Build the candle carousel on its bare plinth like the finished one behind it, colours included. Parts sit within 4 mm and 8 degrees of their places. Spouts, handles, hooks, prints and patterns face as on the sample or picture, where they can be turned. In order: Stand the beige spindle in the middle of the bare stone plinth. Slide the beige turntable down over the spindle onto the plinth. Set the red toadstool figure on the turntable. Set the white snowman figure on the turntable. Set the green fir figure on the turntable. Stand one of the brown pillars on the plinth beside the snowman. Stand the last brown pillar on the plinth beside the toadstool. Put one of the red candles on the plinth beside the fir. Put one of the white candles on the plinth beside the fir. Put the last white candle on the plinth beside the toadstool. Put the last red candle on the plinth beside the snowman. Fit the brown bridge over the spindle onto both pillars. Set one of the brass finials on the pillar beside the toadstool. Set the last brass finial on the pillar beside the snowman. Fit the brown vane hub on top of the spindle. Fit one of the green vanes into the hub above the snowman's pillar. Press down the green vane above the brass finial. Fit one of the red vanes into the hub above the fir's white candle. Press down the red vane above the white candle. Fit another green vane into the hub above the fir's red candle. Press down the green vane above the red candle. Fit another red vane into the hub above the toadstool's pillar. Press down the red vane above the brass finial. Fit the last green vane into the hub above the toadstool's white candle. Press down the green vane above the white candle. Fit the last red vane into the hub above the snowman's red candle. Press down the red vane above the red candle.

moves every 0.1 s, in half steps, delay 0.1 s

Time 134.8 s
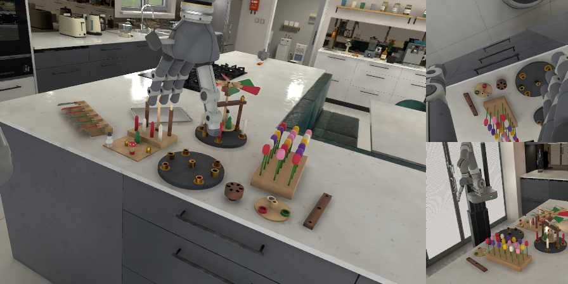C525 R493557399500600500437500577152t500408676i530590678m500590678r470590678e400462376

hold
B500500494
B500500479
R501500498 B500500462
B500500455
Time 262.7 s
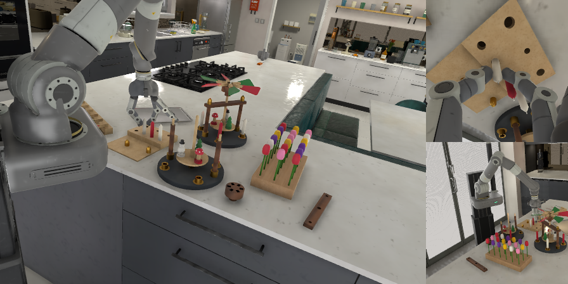C525 R447624534506600502594494533012t500482676i530621660m500517679r470622659e457488462

Rt500529484i500495504m500458474r500494505
Ri500493505r500492506
Ri500492506m500458475r500494504
Rt500527486i500492506r500496503
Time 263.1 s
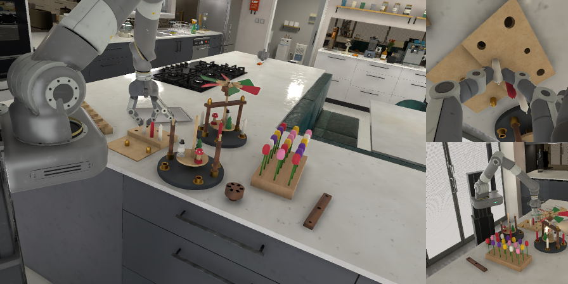C525 R447624534506600502594494533007t500484675i530616665m500515677r470614666e457488462

Ri500492505r500499500
Ri500495503r500501499
R500496500
R500486500i500496502r500495503
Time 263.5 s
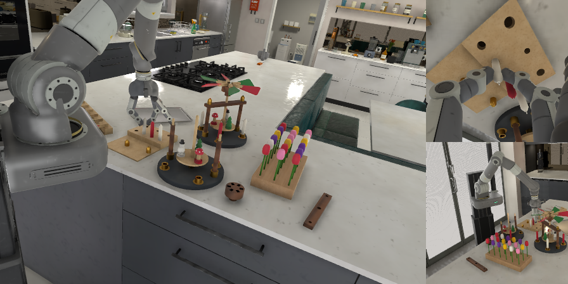C525 R447624534506600502594494533007t500484675i530606671m500515677r470607670e457488462

R500470500
R501452498i500495503
R502436497i500495502r500497501
R508418495500502500500e492468457
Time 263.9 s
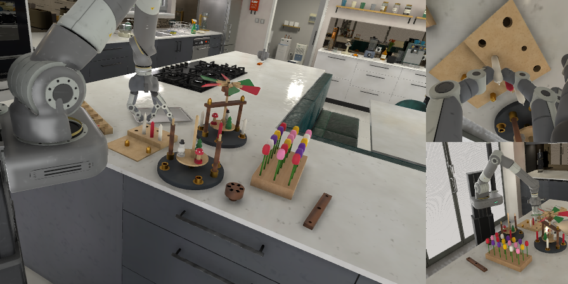C525 R447618534506600502594494533007t500484675i530602673m500515677r470603673e456484459

R519408488m500458474r500498501e493464448
R540416474497506501500i500496502r500496502
R560434462497510501500
R576464451499512502500
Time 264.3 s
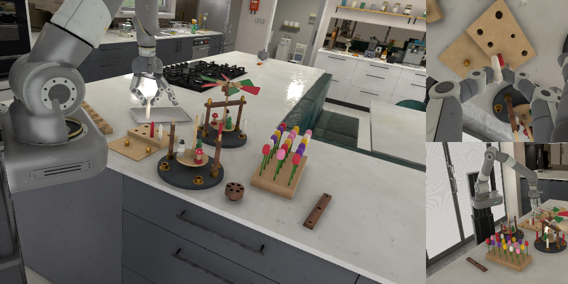C525 R452599531506600502595493530007t500484675i530598675m500515677r470600674e454476447

R585492445500512500500r500497501
R589514443500512500500
R586530446500512500500
R584542449498512499500e534510484
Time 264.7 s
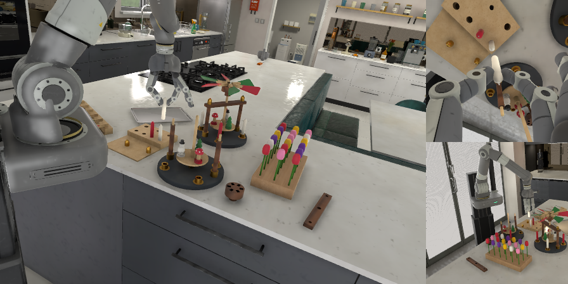C525 R469596519506600502597494522007t500484675i530595677m500515677r470596676e455472437

R579550451498510499500
R571558455500508500500
R558560461500506500500
R536548473
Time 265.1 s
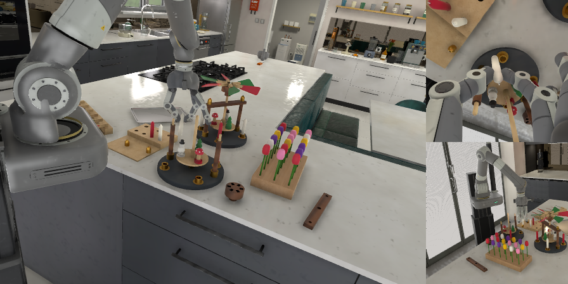C525 R487607509506600501599494514007t500484675i530595677m500515677r470595676e463475434

R517532487
R507516497
hold
hold
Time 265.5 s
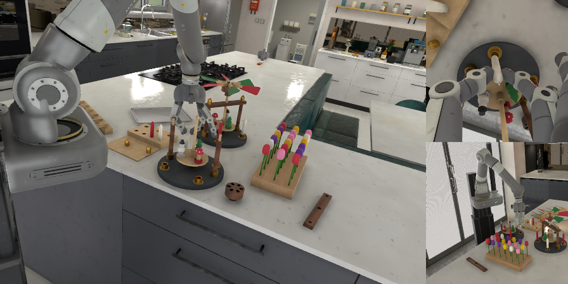C525 R492615505506600501599494513007t500484675i530595677m500515677r470595676e468478436

hold
R498506499500502496500
R496512500502502494500
R496512500
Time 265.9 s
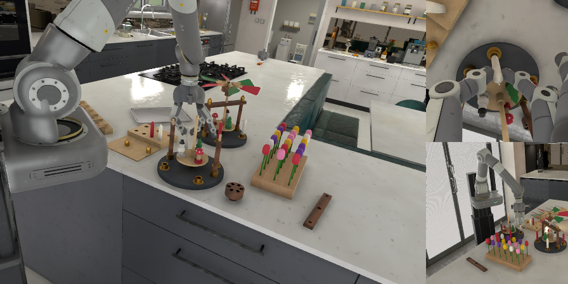C525 R492616505508600501599492512007t500484675i530595677m500515677r470595676e467478436

R498512499
R501514498
R500514500
R500512500
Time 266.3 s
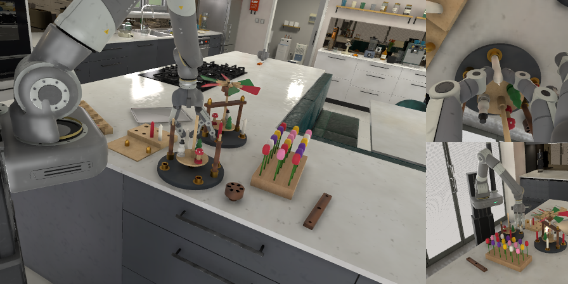C525 R492618505509600501599491512007t500484675i530595677m500515677r470595676e467479438

R501520498
R501524498
R501526498
R499530497
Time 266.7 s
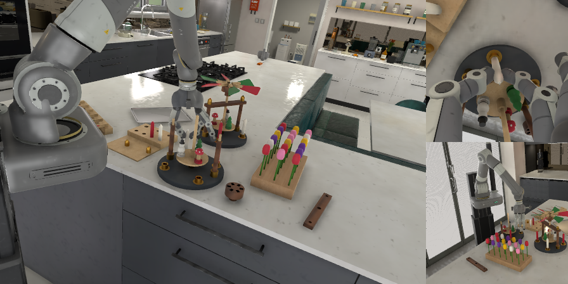C525 R492620505509600502599491512007t500485674i530595677m500515677r470595676e468479439

R499534497
R499536497
R499534497
R499530497
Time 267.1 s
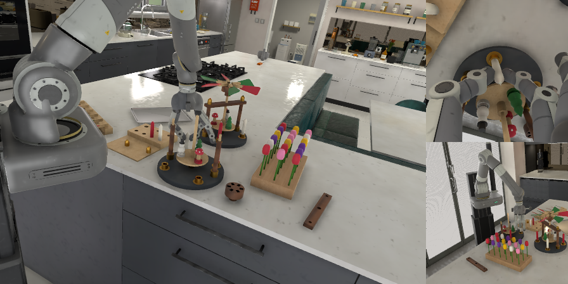C525 R492622506509600502599491512007t500486674i530595677m500516677r470595676e468481440

hold
hold
R500516496
R500508496
R500506496
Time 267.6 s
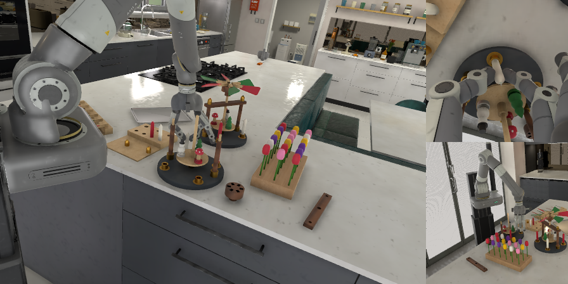C525 R492622506509600502599491512007t500486673i530595677m500516677r470595676e468481440

R499502497t500519491m500466483r500499500
Rt500507497m500488496r500499500
Rt500499500m500501500r500501500
Rt500498500m500502500r500501500
Rt500497500m500502500
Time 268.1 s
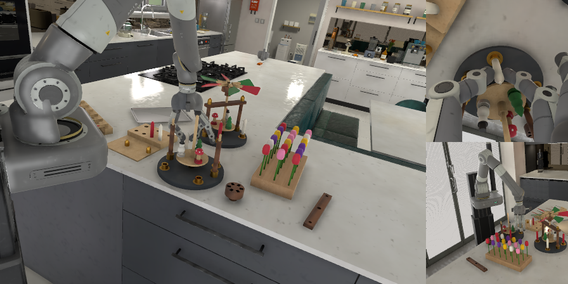C525 R492622505509600501599491512010t500485674i530595677m500518678r470595676e468480440

Rt500496500m500503500
Rt500493501i500515492m500504500r500514492
Rt500493501i500520488m500504500r500519489
Rt500494501i500521487m500502500r500522486
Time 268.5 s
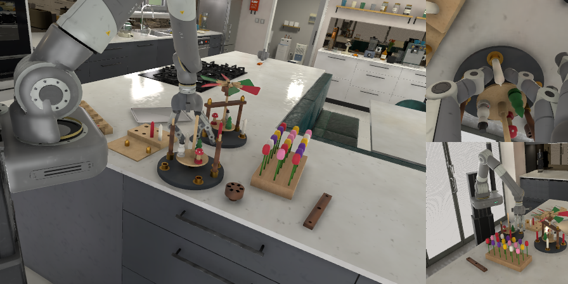C525 R492623505509600501599491512017t500481674i530598675m500521678r470598675e468481440

Rt500496501i500516489r500515489
Ri500511491r500510492
Rr500506495
Ri500504497r500504497
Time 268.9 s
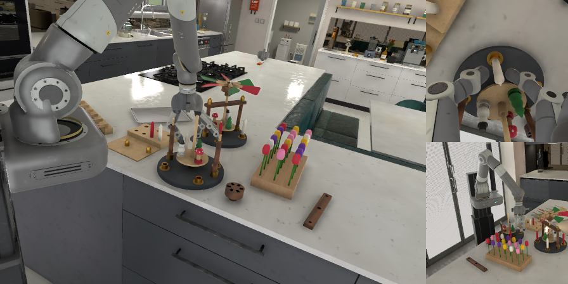C525 R492622505509600501599491512025t500475675i530621661m500523678r470620660e468481440

hold
Rr500501499
R501498498
R500484500e499494490
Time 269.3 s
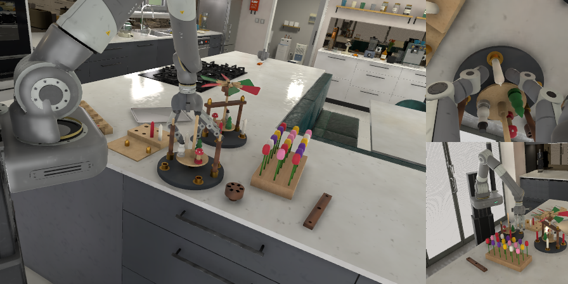C525 R492622505509600501599491512025t500475675i530624657m500523678r470624657e468481440

R500470500e492488483
R497454501e482480479
R491444506500496500500e476476478
R467446522500488500500e475480487
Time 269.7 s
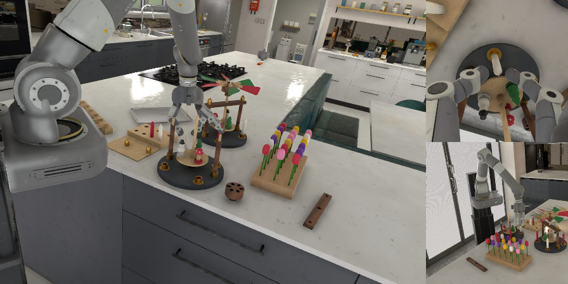C525 R492614505509600502599491513025t500475675i530624657m500523678r470625657e466478437

R445456538499480502500
R426470553498474503500
R416486558498472503500
R418506555499476502500
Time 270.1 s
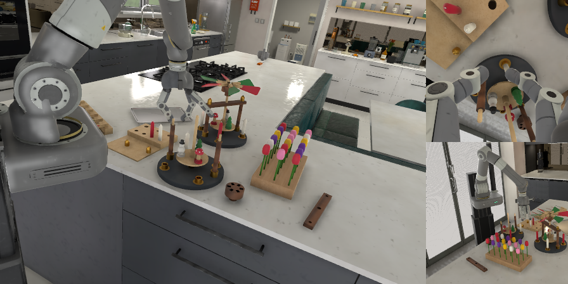C525 R478606515507600502596493529025t500475675i530624657m500523678r470625657e461475436

R429520548499480502500
R454528532499488502500
R479528515
R493516503502500501500
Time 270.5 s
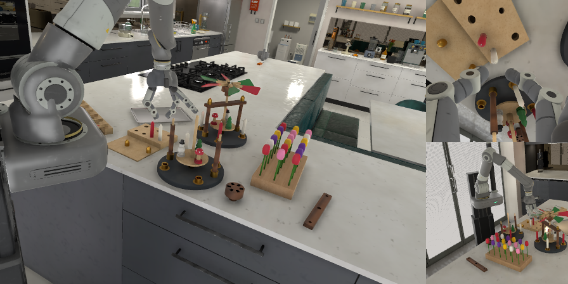C525 R465610524506600502591494540025t500475675i530624657m500523678r470625657e460478445

hold
hold
hold
R502516501
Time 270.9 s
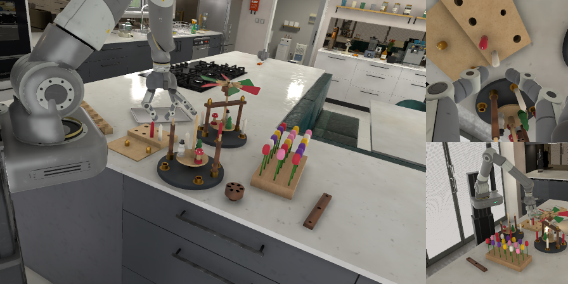C525 R465612524506600502591494540025t500475675i530624657m500523678r470625657e460479446

R501532498502498501500
R500546500e520522517
R502550501e521526523
R501540498
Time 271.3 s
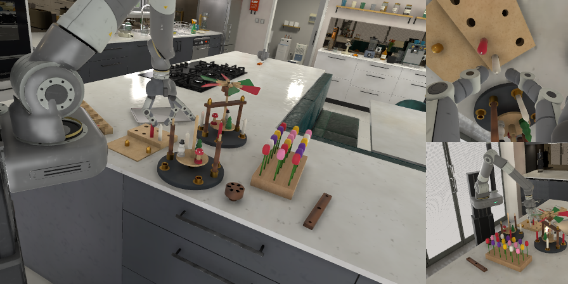C525 R465619524505600503591494541025t500475675i530624657m500523678r470625657e463482449

R501526498
R498512499
hold
hold
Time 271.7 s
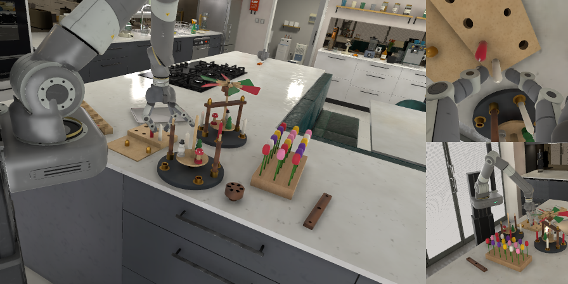C525 R465624524505600503591494541025t500475675i530624657m500523678r470625657e465485452

Rt500503500m500497500
Rt500504500m500496500
hold
Rt500504500m500496500
Rt500504500m500496500
Rt500504500m500496500
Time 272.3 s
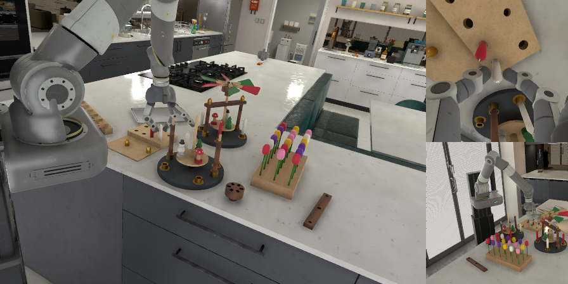C525 R465624524505600503591494541016t500479675i530624657m500519678r470625657e465485452

Rt500504500m500496500
Rt500499500m500501500
Rt500509496i500497502m500484493r500497503
Rt500520491i500494505m500469484r500493506
Rt500528485i500493506m500459475r500493506
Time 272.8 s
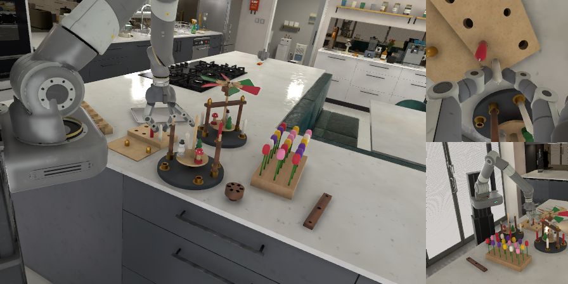C525 R465624524505600503591494541011t500482675i530623658m500516677r470624657e465485452

Rt500527486i500492506m500461476r500492506
Ri500492506m500460476r500492506
Ri500492506r500492506
Ri500492505r500492505
